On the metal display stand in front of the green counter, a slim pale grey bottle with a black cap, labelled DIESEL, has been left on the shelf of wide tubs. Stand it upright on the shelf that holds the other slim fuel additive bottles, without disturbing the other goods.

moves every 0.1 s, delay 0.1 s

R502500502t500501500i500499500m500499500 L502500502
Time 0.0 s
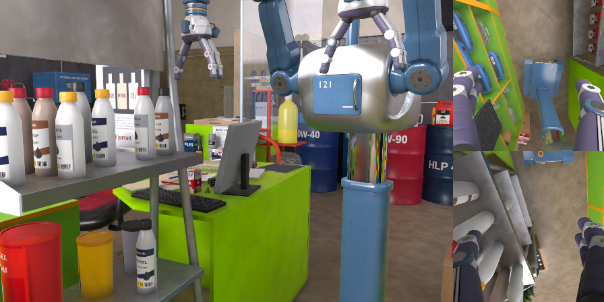C507 R479482514500600500575500434126t500425646i512574647m488574647e536406578 L564482439500600500425500566126t500575645i512426647m488426647e620406503

R501504501502498500500t500512500i500488500m500488500
R501513499504495501500
R500526496507492502500t500511499i500489499m500489499
R499537494510489503500t500507499i500490499m500490499
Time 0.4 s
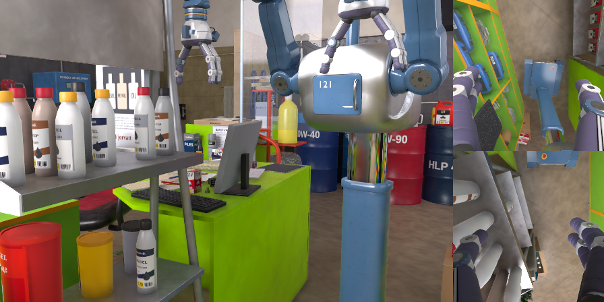C507 R479487513499600506579505439107t500437646i512561647m488561647e535408573 L564482440500600500425500566126t500575645i512426647m488426647e620406503

R499544493512486503500t500506500i500491500m500491500
R499545493512486503500t500506500i500495500m500495500
R500545494512486503500t500506500i500496500m500496500
R500545494512485503500t500501501i500494500m500494500
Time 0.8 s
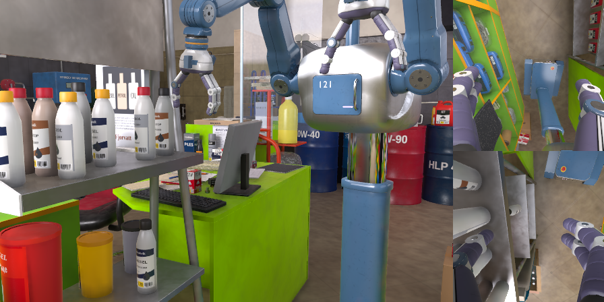C507 R478507510492597524589518458092t500444646i512554647m488554647e534417558 L564482439500600500425500566126t500575645i512426647m488426647e620406503

R500545494512485503500t500501500i500498500m500498500
R501546494512485503500i500499500m500499500
R501546495512485503500t500510500i500494500m500494500
R500545496511485503500t500502500i500501500m500501500
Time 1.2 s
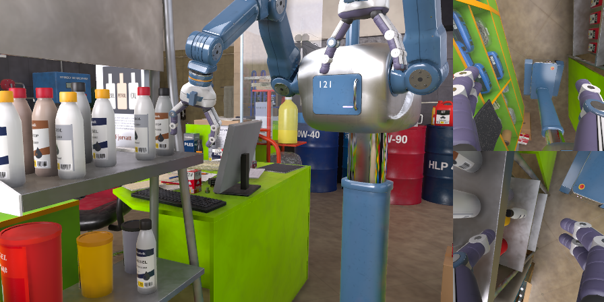C507 R477527507481590538595527483086t500447646i512550647m488550647e533430544 L564482439500600500425500566126t500575645i512426647m488426647e620406503

R500544497511485503500i500502500m500502500
R500542498511485504500
R499541499511485504500
R498540501512485504500
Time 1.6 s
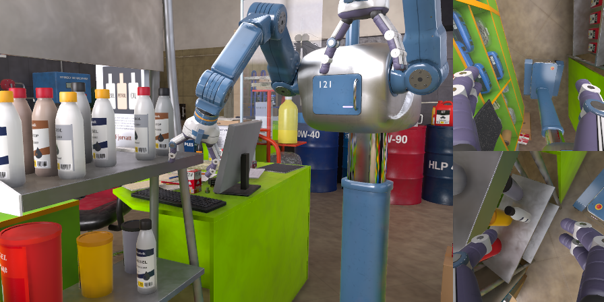C507 R475546506468581548594532509087t500447646i512551647m488551647e532446534 L564482439500600500425500566126t500575645i512426647m488426647e620406503

R497538503512485505500
R497537505511485506500
R497534506511485506500
R496531508511485506500
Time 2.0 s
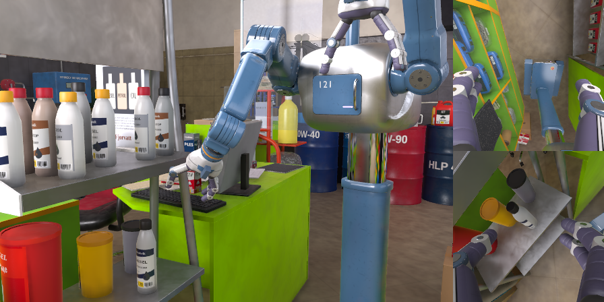C507 R472562507451569553587535535087t500447646i512552647m488552647e531462529 L564482439500600500425500566126t500575645i512426647m488426647e620406503

R496529510511485507500
R496528510510485507500
R497526510510485508500
R497525511510485508500
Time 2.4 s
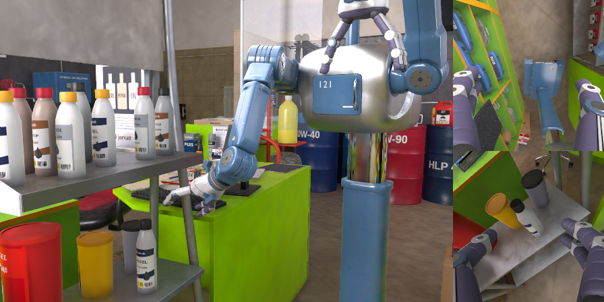C507 R469574511433555551573535558087t500447646i512552647m488552647e531475527 L564482439500600500425500566126t500575645i512426647m488426647e620406503

R497524512510485507500
R497523513510485507500
R497523513510485508500
R497523514510485508500
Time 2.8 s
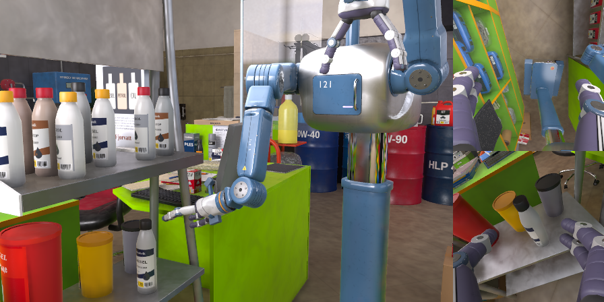C507 R467584515418539542555532577087t500447646i512552647m488552647e530488528 L564482439500600500425500566126t500575645i512426647m488426647e620406503

R497523514510485508500
R497523514510485508500
R498522515509485508500
R498522516509484508500
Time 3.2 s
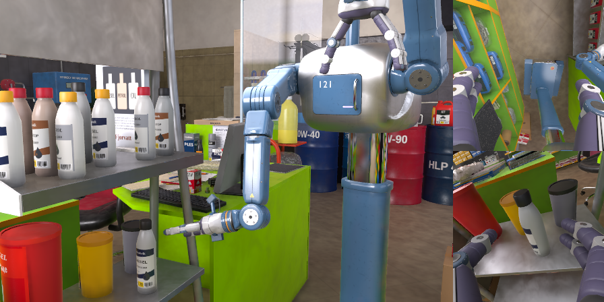C507 R465595520407524528533524591087t500447646i512552647m488552647e528503532 L564482439500600500425500566126t500575645i512426647m488426647e620406503

R498520515509484507500
R498520517509484508500
R498519517509484508500
R499519517509485507500
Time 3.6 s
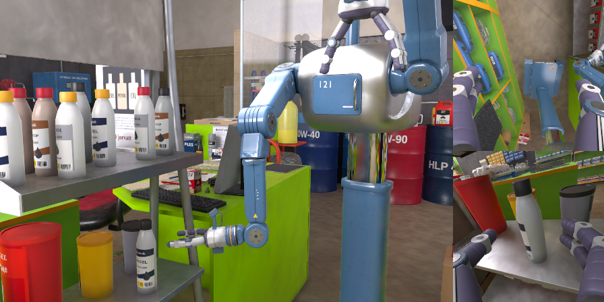C507 R463603526401510507508513599087t500447646i512552647m488552647e525517540 L564482439500600500425500566126t500575645i512426647m488426647e620406503

R499517517508486507500
R499514515507487506500
R499510512505490504500
R500507509504492503500
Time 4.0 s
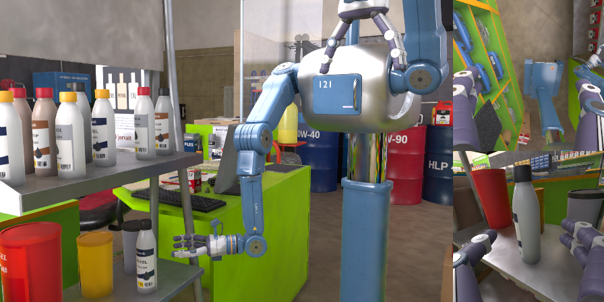C507 R462610531401502489489502599087t500447646i512552647m488552647e523528549 L564482439500600500425500566126t500575645i512426647m488426647e620406503

R501503506502495502500
hold
R501498502500500500500
hold
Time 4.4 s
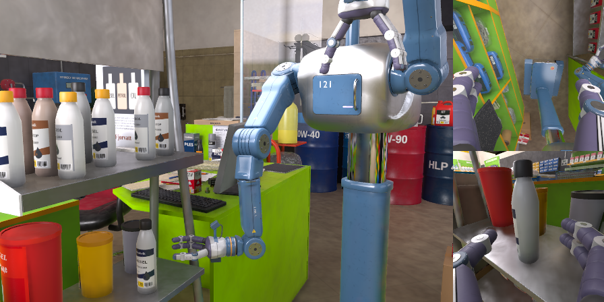C507 R462611532401500485485500599087t500447646i512552647m488552647e522530551 L564482439500600500425500566126t500575645i512426647m488426647e620406503

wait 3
R501497502
hold
hold
R500498501t500502500i500499500m500499500
R493499500t500505500i500495500m500495500
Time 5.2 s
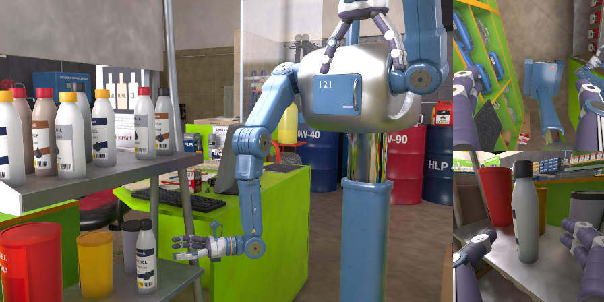C507 R462611532401500485485500599087t500447646i512552647m488552647e522530551 L564482439500600500425500566126t500575645i512426647m488426647e620406503

R483501498
R474501497i500495500m500495500
R468501496i500495500m500495500
R469500496500501500500t500501500i500495500m500495500
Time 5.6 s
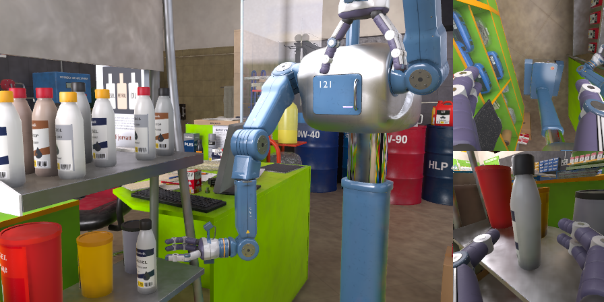C507 R453612531401500485485500599078t500452646i512547647m488547647e520533555 L564482439500600500425500566126t500575645i512426647m488426647e620406503

R473497498t500497500i500495500m500495500
R481495500i500495500m500495500
R488495502i500495500m500495500
R495495502i500495500m500495500
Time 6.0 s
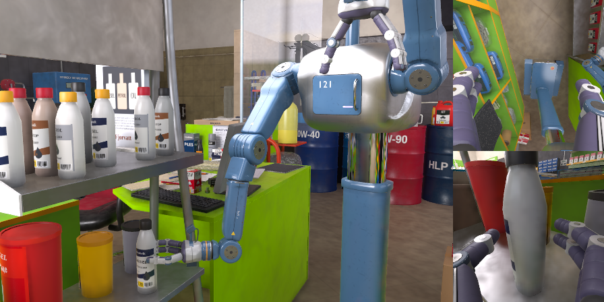C507 R442613529401499486486500599074t500450646i512541647m488541647e520536560 L564482439500600500425500566126t500575645i512426647m488426647e620406503

Ri500495500m500495500
Ri500495500m500495500
Ri500495500m500495500
Ri500495500m500495500
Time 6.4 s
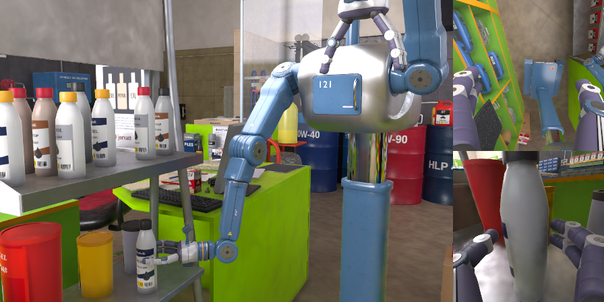C507 R441613528401500486486500599069t500449646i512536647m488536647e520537560 L564482439500600500425500566126t500575645i512426647m488426647e620406503

R503494504i500495500m500495500
Ri500495500m500495500
Ri500495500m500495500
Rt500503500i500499500m500499500
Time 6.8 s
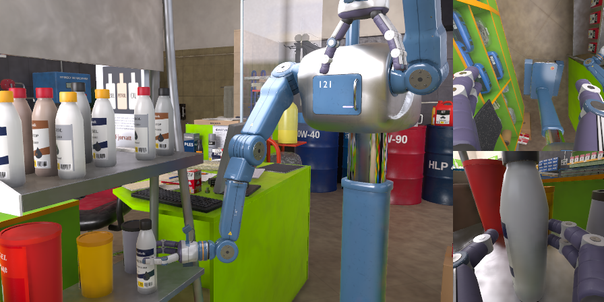C507 R441613529401500486486500599064t500449646i512531647m488531647e520536560 L564482439500600500425500566126t500575645i512426647m488426647e620406503

Rt500509499i500496499m500496499
Rt500518499i500490498m500490498
Rt500525496i500484495m500484495
Rt500521497i500485496m500485496
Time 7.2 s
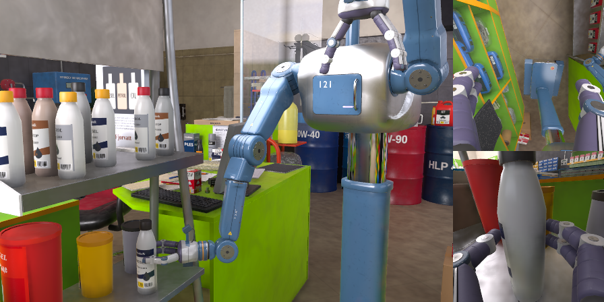C507 R441613529401500486486500599051t500458645i512527646m488527646e520536560 L564482439500600500425500566126t500575645i512426647m488426647e620406503

Rt500525495i500480495m500480495
Ri500480495m500480495
hold
R503493503
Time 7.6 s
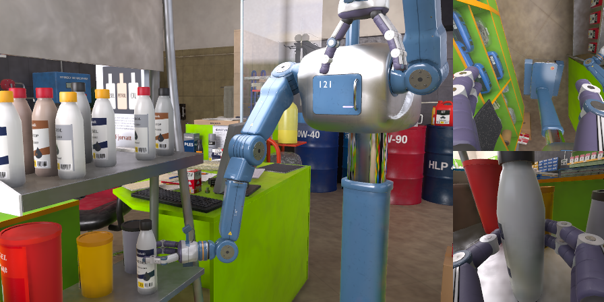C507 R441613529401500486486500599048t500460645i512525646m488525646e520536560 L564482439500600500425500566126t500575645i512426647m488426647e620406503

R503487501
R504478498
R508468489500502500500
R513463480500504500500
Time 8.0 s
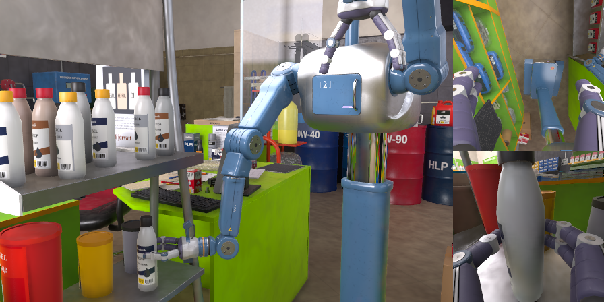C507 R442607526401501487487500599048t500460645i512525646m488525646e516527553 L563482439500600500425500566126t500575645i512426647m488426647e620406503

R517461471500506501500
R520462466500507501500
R520463463500507501500
R518463463500507501500
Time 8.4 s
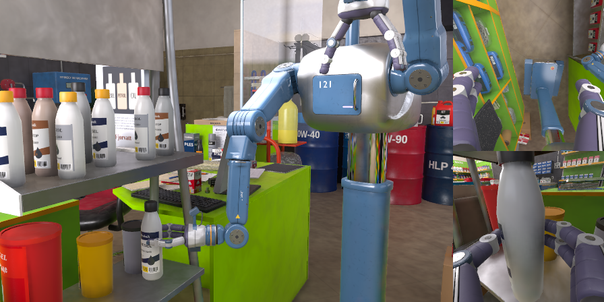C507 R449592512400500495495499600048t500460645i512525646m488525646e520514540 L564482439500600500425500566126t500575645i512426647m488426647e620406503

R516461464499508500500
R514458465499508500500
R510456468500507499500
R506454471500507499500
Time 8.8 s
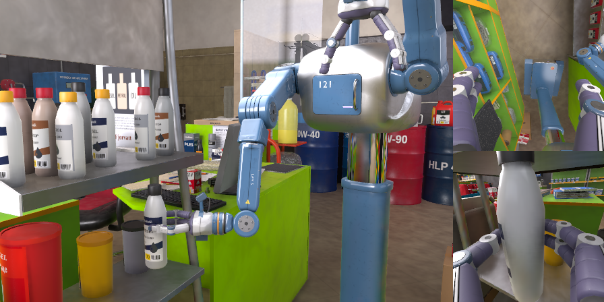C507 R454575496400500507507499600048t500460645i512525646m488525646e527503532 L564482439500600500425500566126t500575645i512426647m488426647e620406503

R502451474499507499500
R498450477499507498500
R495448481499507497500
R493447485499507497500
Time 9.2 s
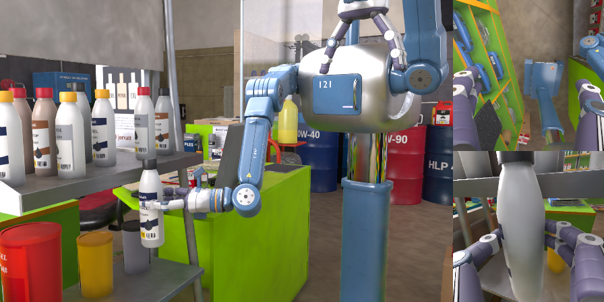C507 R453555485402503518518499598048t500460645i512525646m488525646e531490528 L563482439500600500425500566126t500575645i512426647m488426647e620406503

R493448490500507497500
R493449494500507496500
R495450498501507496500
R497454502501506496500
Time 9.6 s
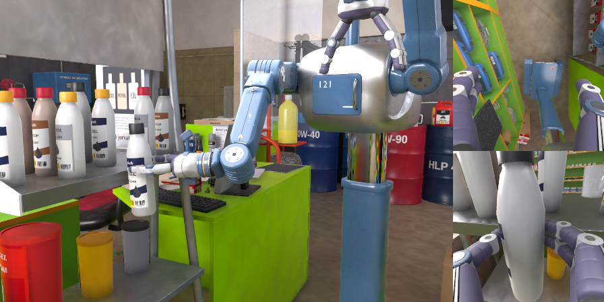C507 R448533480405508529529500596048t500460645i512525646m488525646e531478527 L563482439500600500425500566126t500575645i512426647m488426647e620406503

R499460506501505496500
R501469510502505496500
R503480511502504497500
R504487511
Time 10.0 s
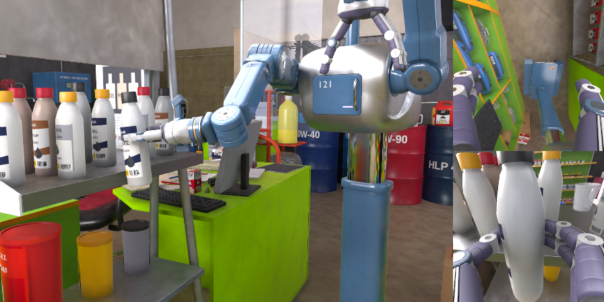C507 R446517479407513536536500593048t500460645i512525646m488525646e531469527 L564482439500600500425500566126t500575645i512426647m488426647e620406503

R505497511503501499500
hold
hold
hold
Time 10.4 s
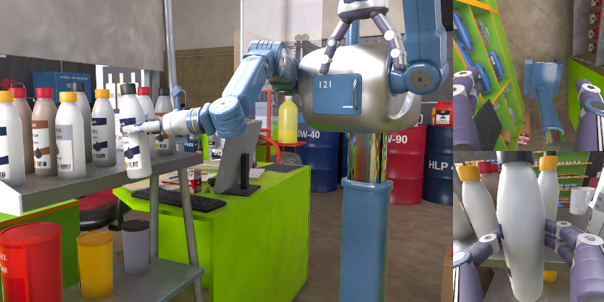C507 R446515480408512537537499593048t500460645i512525646m488525646e531468528 L563482439500600500425500566126t500575645i512426647m488426647e620406503

hold
hold
R506504510
hold
hold
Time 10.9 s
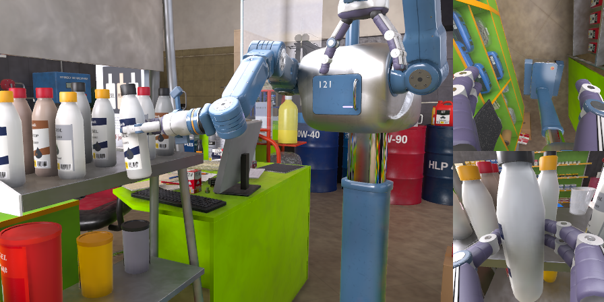C507 R446515480408512537537499593048t500460645i512525646m488525646e532468528 L563482439500600500425500566126t500575645i512426647m488426647e620406503

hold
R504496511502500501500
R503488514503501503500
R501482522504504505500
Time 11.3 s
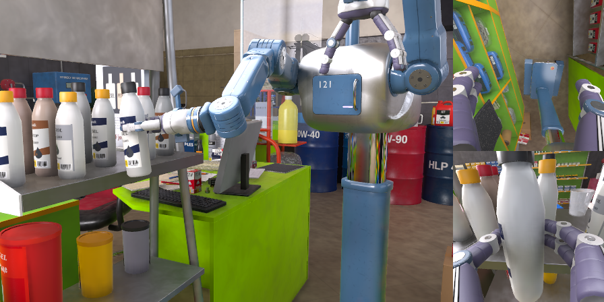C507 R446512481408510538538500592048t500460645i512525646m488525646e532466528 L563482439500600500425500566126t500575645i512426647m488426647e620406503

R498483530505506507500
R496491535504506505500
R494499538503506503500
R494503536502505501500
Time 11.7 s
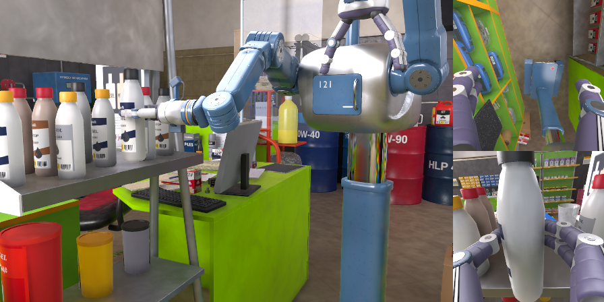C507 R443506493411501546546501589048t500460645i512525646m488525646e529461530 L563482439500600500425500566126t500575645i512426647m488426647e620406503

R495504533501504500500
R496504530500504499500
R497504526500503499500
R497503522500503500500
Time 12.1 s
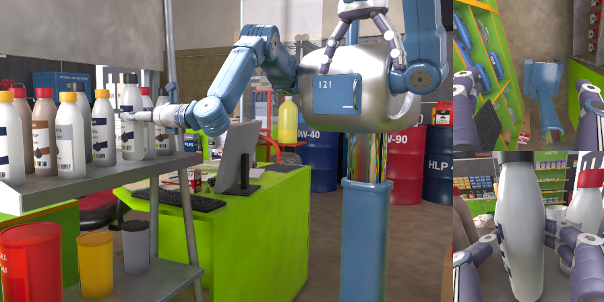C507 R440509505414500551551500586048t500460645i512525646m488525646e526456533 L563482439500600500425500566126t500575645i512426647m488426647e620406503

R498504517
R500506513500501500500
R501507509499501500500
R503507505
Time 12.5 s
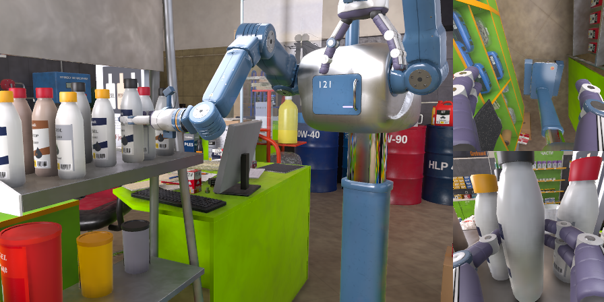C507 R438512511415500553553500585048t500460645i512525646m488525646e524456534 L563482439500600500425500566126t500575645i512426647m488426647e620406503

R503504502
R503501501
hold
hold
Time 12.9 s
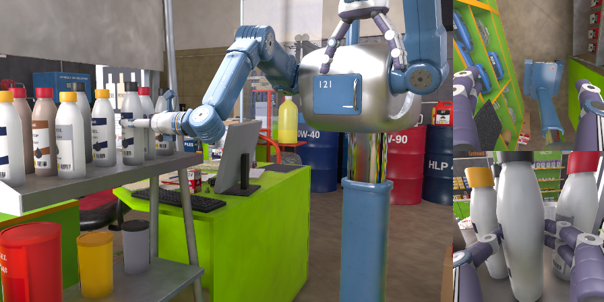C507 R438513511416500554554500584048t500460645i512525646m488525646e524457534 L564482439500600500425500566126t500575645i512426647m488426647e620406503

hold
R502499502
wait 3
Rt500515498i500488497m500488497
Rt500503500i500498500m500498500
Rt500498500i500502500m500502500
Rt500497500i500504500m500504500
Rt500493500i500511500m500511500
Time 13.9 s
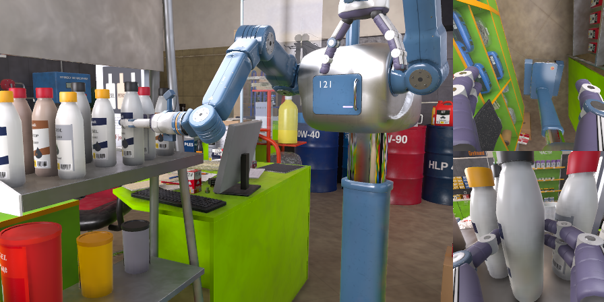C507 R438513511416500554554500584053t500457645i512527647m488527647e524457534 L564482439500600500425500566126t500575645i512426647m488426647e620406503

Rt500485499i500523499m500523499
Rt500489500i500518500m500518500
R502499501t500497500
Rt500506500i500503500m500503500
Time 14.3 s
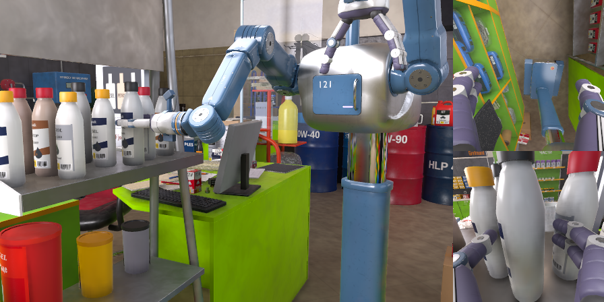C507 R438513511416500554554500584084t500445645i512546647m488546647e524457534 L564482439500600500425500566126t500575645i512426647m488426647e620406503

hold
Rt500504500
hold
hold
hold
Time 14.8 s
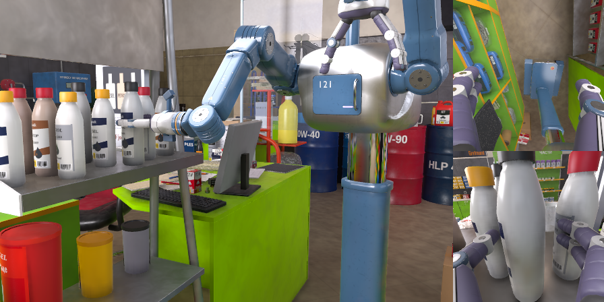C507 R438513511416500554554500584079t500451645i512547647m488547647e524457534 L564482439500600500425500566126t500575645i512426647m488426647e620406503

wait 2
R504499501
R508500498
R513501494501500500500
R520501490501501501500
R525501486501502501500
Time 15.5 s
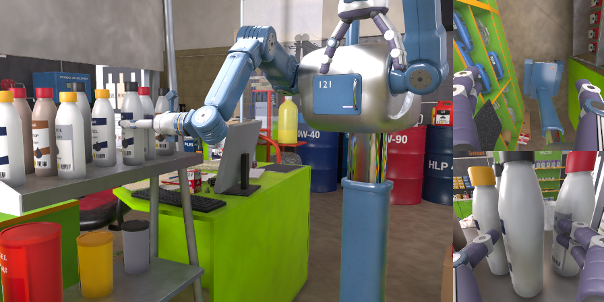C507 R442514509416500554554500584079t500451645i512547647m488547647e526459532 L564482439500600500425500566126t500575645i512426647m488426647e620406503

R527500482500502500500
R524500481500502500500
R519500485500502500500
R513501492
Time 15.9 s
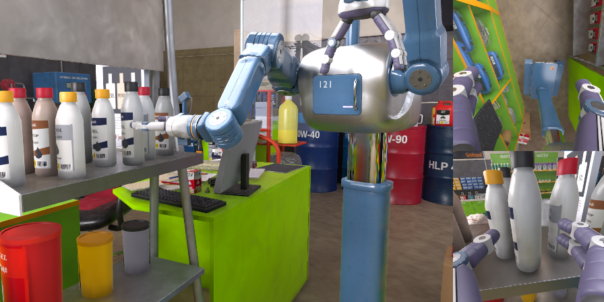C507 R451514500418498557557500582079t500451645i512547647m488547647e531466528 L564482439500600500425500566126t500575645i512426647m488426647e620406503

hold
hold
R503499504
hold
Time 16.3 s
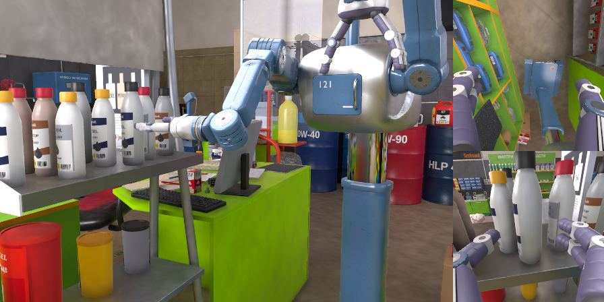C507 R453514498418499558558500582079t500451645i512547647m488547647e531467528 L564482439500600500425500566126t500575645i512426647m488426647e620406503

R503500503501500499500
R503500503
hold
R503500505501499500500
hold
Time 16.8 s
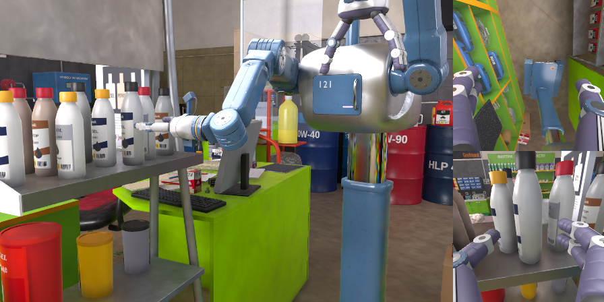C507 R453514498419499558558500581079t500451645i512547647m488547647e531467528 L564482439500600500425500566126t500575645i512426647m488426647e620406503

hold
hold
hold
hold
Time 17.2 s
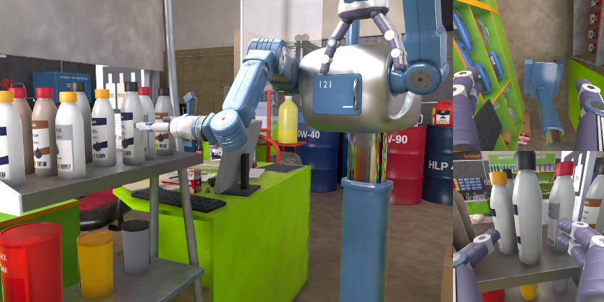C507 R453514498419498558558500581079t500451645i512547647m488547647e531467528 L564482439500600500425500566126t500575645i512426647m488426647e620406503

hold
hold
hold
hold
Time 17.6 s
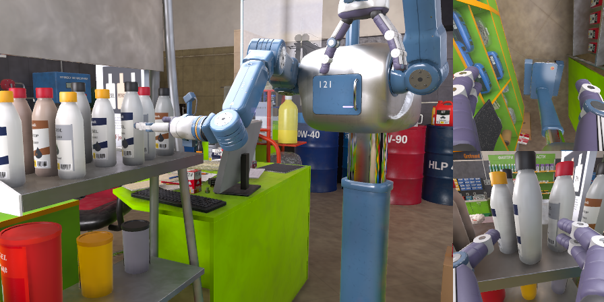C507 R453514498419498558558500581079t500451645i512547647m488547647e531467528 L564482439500600500425500566126t500575645i512426647m488426647e620406503

hold
hold
hold
hold
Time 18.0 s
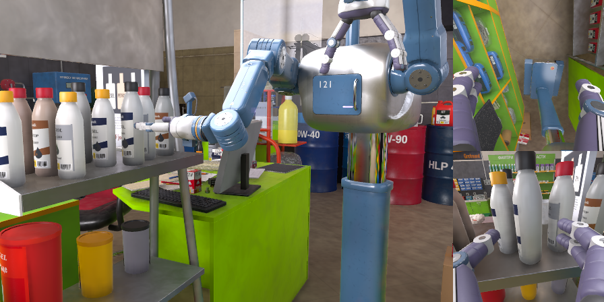C507 R453514498419498558558500581079t500451645i512547647m488547647e531467528 L564482439500600500425500566126t500575645i512426647m488426647e620406503

done
